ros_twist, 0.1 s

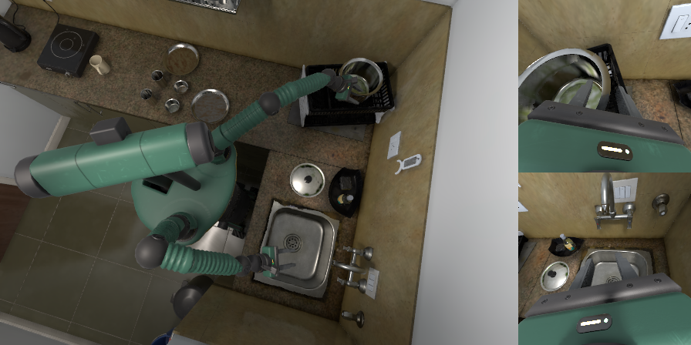R 563 -131 370, 70 31 -64, 41 -91 0, 48. L 614 729 327, 70 30 -65, 8 -94 -34, 52. Base. Camera 396 -48 1445, -9 19 -98, 93 37 -1

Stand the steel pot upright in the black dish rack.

right_twist: {linear: {x: 0.000, y: 0.000, z: 0.000}, angular: {x: 0.00, y: 0.00, z: 0.00}}
right_gripper: {position: 0.048}
left_twist: {linear: {x: -0.090, y: -0.034, z: 0.087}, angular: {x: 0.00, y: 0.00, z: 0.00}}
left_gripper: {position: 0.052}
cmd_vel: {linear: {x: 0.000, y: 0.000}, angular: {z: 0.00}}
